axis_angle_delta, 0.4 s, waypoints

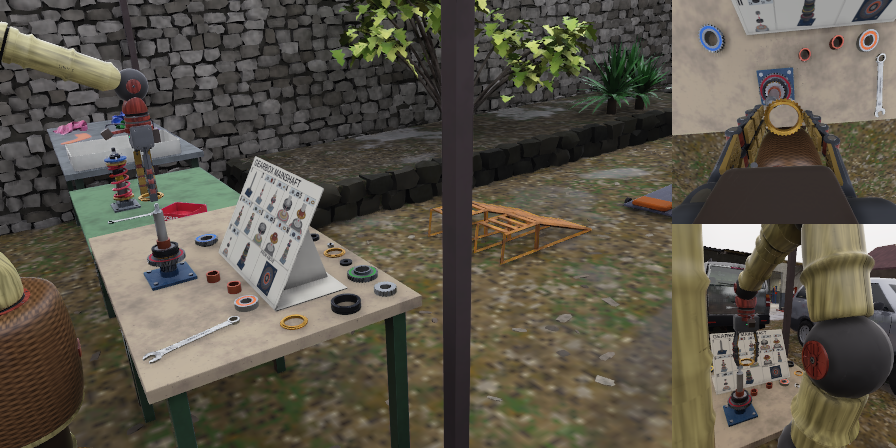R 464 18 269, -1 -1 -100, 2 -100 1, 63. Base. Camera 319 -1499 670, 38 86 -35, 90 -43 -7

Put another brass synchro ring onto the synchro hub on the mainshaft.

position: 1.1 2.3 -1.2; rotation: 0.84 -0.55 -0.02 0.8; gripper: 5.4
base: 0.0 0.0 0.0
